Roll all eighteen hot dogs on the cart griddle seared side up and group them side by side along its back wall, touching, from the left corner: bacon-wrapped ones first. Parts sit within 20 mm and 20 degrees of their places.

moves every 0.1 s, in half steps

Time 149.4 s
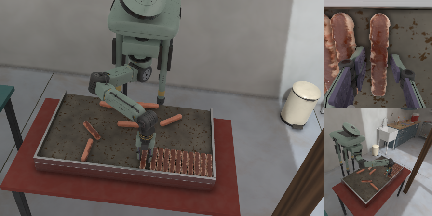C543 R500817504500600500400500508040e439765571

hold
R497500500
R494496500
R496470501
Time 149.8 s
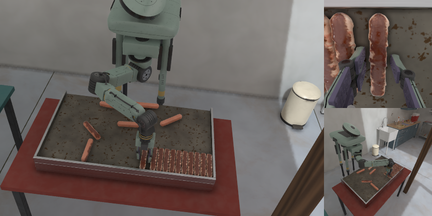C543 R500817504500600500400500508040e439765571

R499442501500502500503
R498440510500508500503e506466513
R499456520500518500503
R497470538500528500500
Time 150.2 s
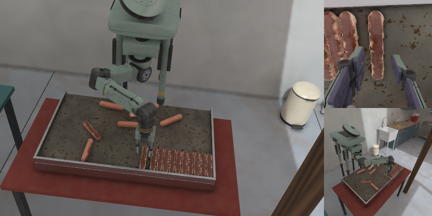C543 R499806506500600500401500514043e439759573

R498478554500536500500e472488526
R497486568500538500500e461500528
R495490575500538500500
R495492578503538500500e461492538
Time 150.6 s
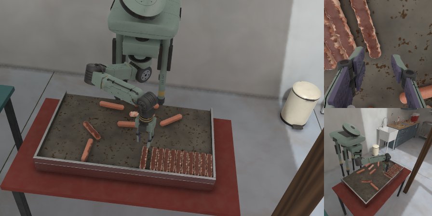C543 R498803519500600499408500539043e432757580

R495494578503538500500e463508531
R496496579501538499500e463510531
R496498579501538499500e466494540
R495496580503538500500e470490541
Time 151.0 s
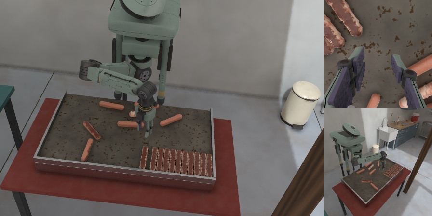C543 R497802535500600499422501562043e424757587

R496498582503538500500e469508531
R495502578501538499500e469512531
R495504580501538499500
R495504580501538501500
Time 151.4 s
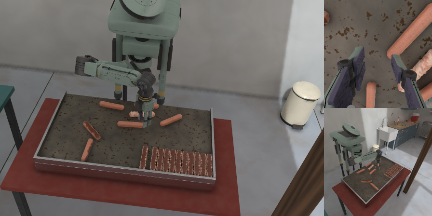C543 R496802552500600499442501581043e418757595

R496504579503538500500e478496539
R495506578503538500500e476512530
R495508575501538499500e477508534
R497510571501538499500
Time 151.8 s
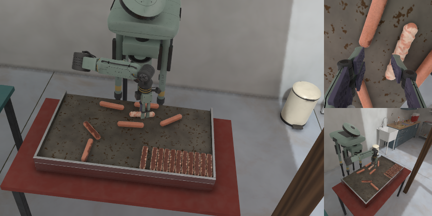C543 R495803566500600500463500593043e413757603

R496510561501536499500
R498514545503532500500
R499516528501524501500
R499510514500514500500
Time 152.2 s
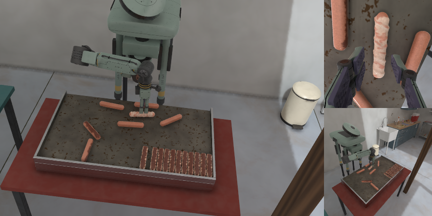C543 R495806578500600500488500599043e411754611

hold
hold
R501500499
hold
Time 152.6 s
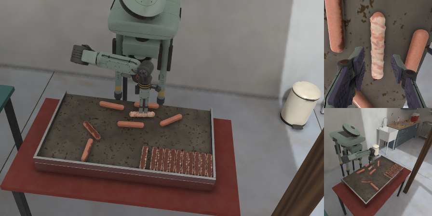C543 R495806579500600500491500600043e411754612

hold
R500516500
R501532499
R501542499501500499500
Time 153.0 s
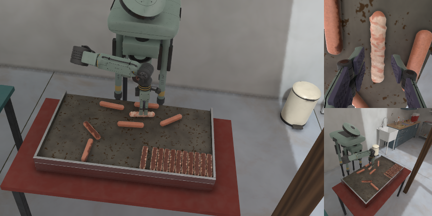C543 R495810579500600500490500600043e410755611

R500542500501500499483
R500536500500500500500
R500526500
R500512500
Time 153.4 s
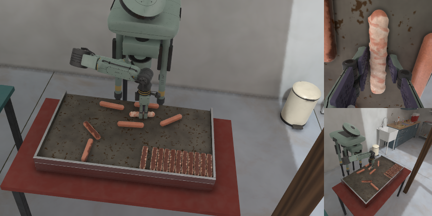C543 R495817579500600500491500600029e410757610

hold
hold
hold
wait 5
R500470500
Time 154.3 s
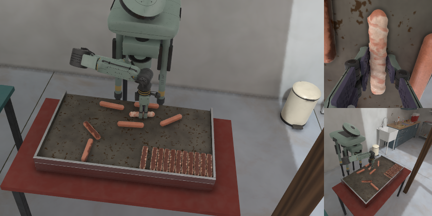C543 R495817579500600500490500600028e410757610

R500442497
R496436487500492500500
R491452476500484500500
R485468457500476500500
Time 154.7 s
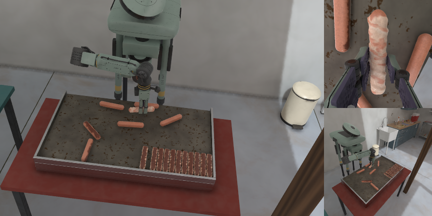C543 R494805576500600500483500599028e410756610

R480480440500470500500
R475488422501466501500
R473494414500466500500e507524464
R472498407499466501500
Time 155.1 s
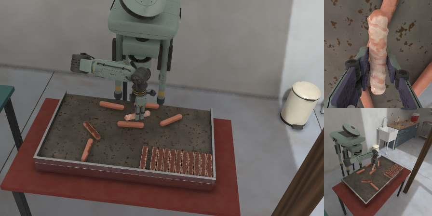C543 R488803559501600501461499592028e411761603

R470502411499468501500
R473506417499468501500
R478510428497470500500
R484516447497472500500e507516480
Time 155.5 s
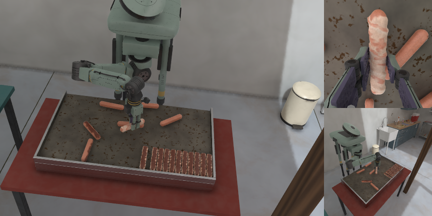C543 R483804543500600501441500581028e413767596

R488518463499478501500e503500494
R494514481499488501500e503494500
R499504496e500496503
hold
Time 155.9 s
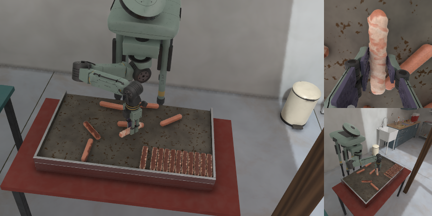C543 R482807540500600501435499576028e414767595

hold
R501516501
R506534503
R506544503
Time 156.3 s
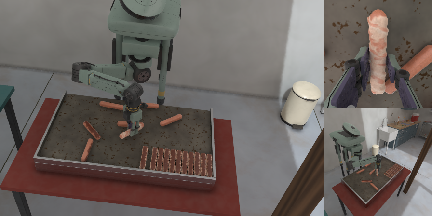C543 R483811540500600500435500576028e413768595

R504540504
R503530503
R501520501499500499508
hold
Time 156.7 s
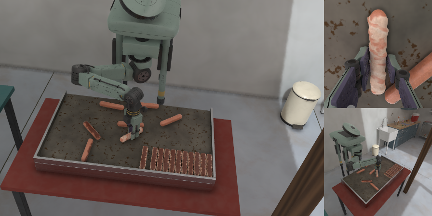C543 R483817541500600500435500576030e412772594

hold
R500500500
hold
hold
R500470500
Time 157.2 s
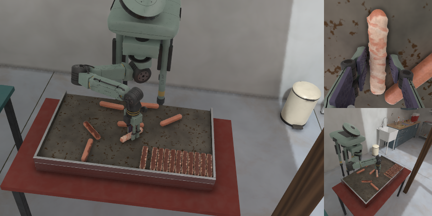C543 R483817541500600500435500576036e412772595

R500440500501500501464e510464502
R495430494
R488442490
R485458487
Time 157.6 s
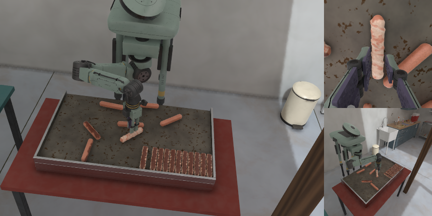C543 R482804539500600500435500576019e414766595

R485468487
R490482492
hold
hold
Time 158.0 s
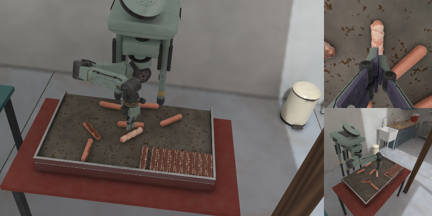C543 R480800538500600500435500576000e414765595

hold
R501516504504500504500
R502530509511498509500
R502536511514498512500
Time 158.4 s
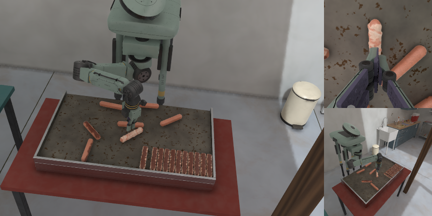C543 R480804539496600505435493576000e415765594

R504534513514500512500
R502530511512500510500
R501526510510500508500e510498488
R501524507e506498495
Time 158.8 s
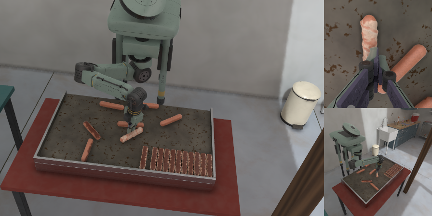C543 R481810542489599513436483575000e418765590

R503522503501500501500
R503514497
R508508490
R518506475
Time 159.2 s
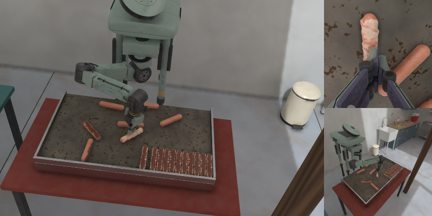C543 R482812541489599513436483575000e418765589

R530508462
R533510459
R530512462
R518500478
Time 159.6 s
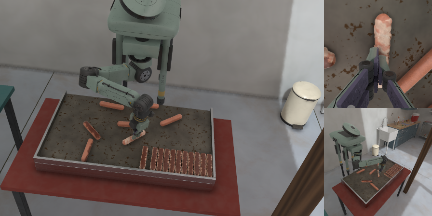C543 R488813533489598513436482575000e425765582

R503488494
R485486516
R473496533
R478508526
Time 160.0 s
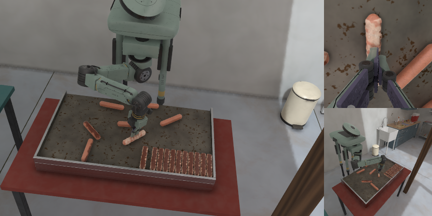C543 R486811536489599513436483575000e423765584

R491514511
R503512497
R508508490
R519506477e522494480
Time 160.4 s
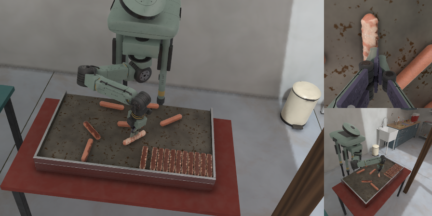C543 R485812536489599513436483575000e422766585

R531508463
R536510456
R533512462
R518500478
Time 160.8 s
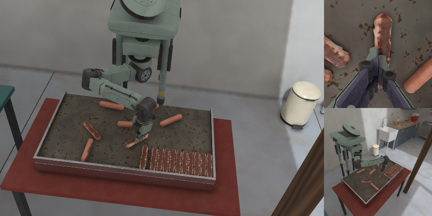C543 R492813529489598513436483574000e429765578

R507486493499500499540
R498476504492500494540
R495476513485500489540
R492478518481500485538
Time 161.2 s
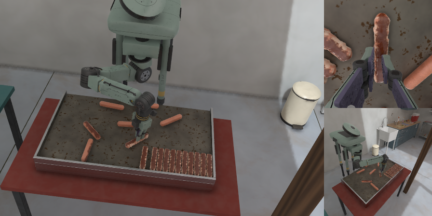C543 R491808530494600506435491575016e427764580

R494482517484500485500
R495488510491500490500
hold
hold
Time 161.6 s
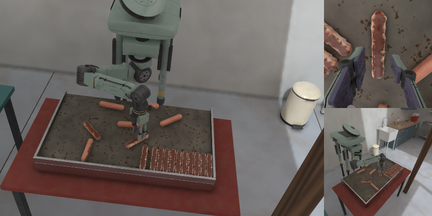C543 R491806532500600500435500576042e421766586

hold
R500516500
R497534500e494508503
R499544499
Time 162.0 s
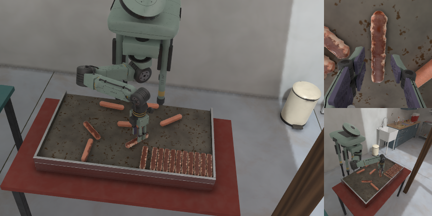C543 R491809532500600500435500576042e420767586

R499542499500500500484
R500536500
R500526500
hold
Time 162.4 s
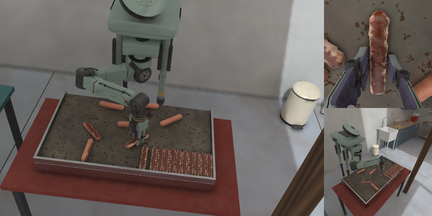C543 R490817532500600500435500576029e419770586

R500504500
hold
hold
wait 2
R500472500
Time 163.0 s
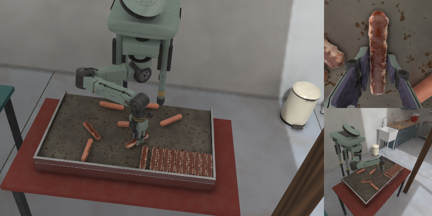C543 R490817532500600500435500576028e419770586

R500444500500498500500
R499440496500492500500
R498456491500484500500
R494474481500474500500e509490495
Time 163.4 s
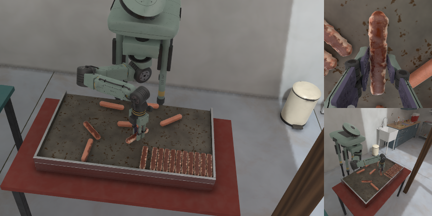C543 R490806530500600500429500570028e421767585

R491482476500468500500e509496492
R489488470500466500500
R489492464500464500500
R488498463500464500500
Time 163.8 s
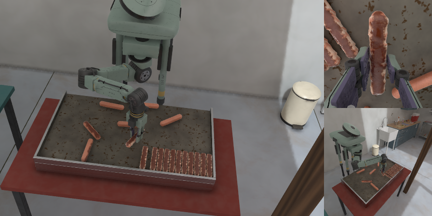C543 R488804524500600501413500550028e423767583

R487500465499466501500e512496489
R489500464499466501500e511480498
R489500464499466501500e512484495
R489506467499466499500e508504490
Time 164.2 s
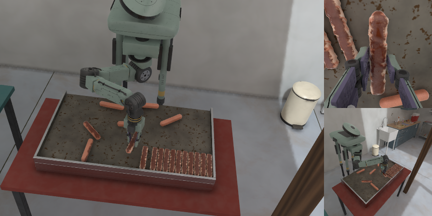C543 R485804516500600500404500528028e426766581

R490508471499466499500
R492512480500470500500
R496512487499478501500
R497508494499488501500
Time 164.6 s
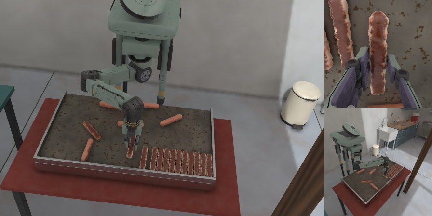C543 R484807513500600500400500509028e427769579

R499502499
hold
R500500500
R502502496
R515510475
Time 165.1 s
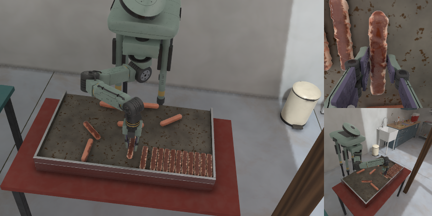C543 R484807512500600500400500508028e427769578

R527522456
R527540462501500499500
R516550480e511520485
R513538494
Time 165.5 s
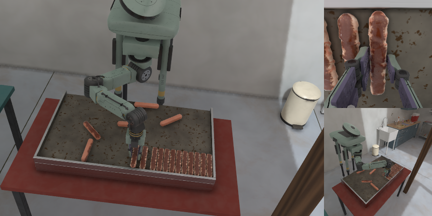C543 R489815505500600501400500508028e432773573

R520520498
R523508498
R516504499500500500512
R508502500
